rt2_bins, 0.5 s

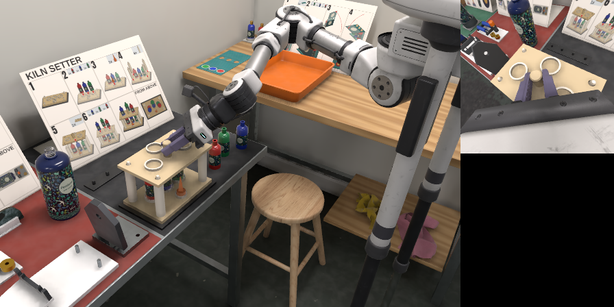R 592 448 960, 49 64 -59, 80 -60 0, 22. Camera -136 999 1564, 56 -60 -57, -72 -69 3

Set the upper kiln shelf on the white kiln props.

0 128 128 126 127 128 128 126
